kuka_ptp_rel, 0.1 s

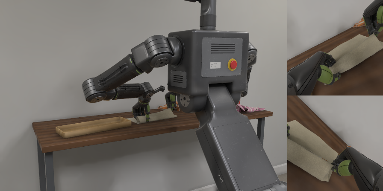R joints 40 37 -53 110 28 -76 47, 495 -136 45, -1 0 -100, 99 16 -1, 0, tips 13 41 125, 20 51 126, 4 46 125, -13 47 122, -27 49 109. L joints 52 39 -85 118 15 -70 93, 439 61 18, 7 -24 -97, -100 -2 -7, 21, tips 17 -32 124, 21 -72 125, 4 -64 126, -13 -63 121, -28 -65 109. Torso joints 405. Base. Camera -835 729 376, 88 -45 -16, -46 -89 0

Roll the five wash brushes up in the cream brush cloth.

R: PTP_REL {A1 0.19, A2 -0.15, A3 0.04, A4 -0.32, A5 0.12, A6 0.04, A7 -0.18}
L: GRIP(5.7)
